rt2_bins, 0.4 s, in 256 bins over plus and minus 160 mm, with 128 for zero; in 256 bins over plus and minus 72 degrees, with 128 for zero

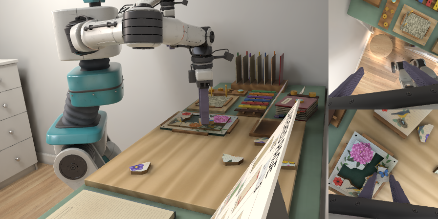R 403 -262 869, 0 0 -100, -12 -99 0, 41. L 370 328 1054, 0 0 -100, 0 -100 0, 128. Base. Camera 208 -1203 1203, 7 95 -30, 99 -9 -7

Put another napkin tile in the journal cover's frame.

0 126 210 128 128 128 97 194 128 128 128 128 128 128 0 128 128 128
